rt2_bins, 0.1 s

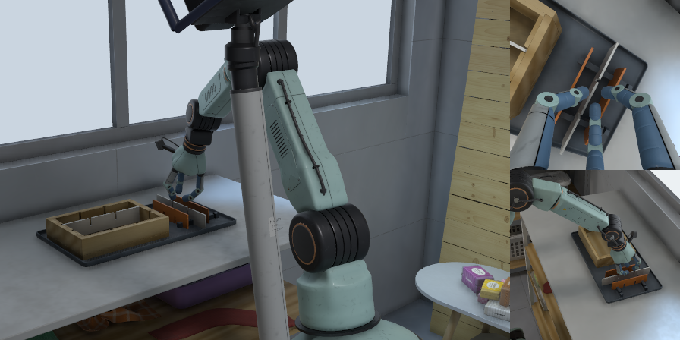R 584 -104 911, 41 1 -91, -1 -100 -1, 21, tips 0 -19 147, 16 10 146, -16 9 146. Base. Camera -908 990 1515, 71 -65 -28, -67 -74 2

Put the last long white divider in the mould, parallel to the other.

0 128 128 128 128 128 128 216 128 128 128 128 128 128 128 128 128 128 128 128
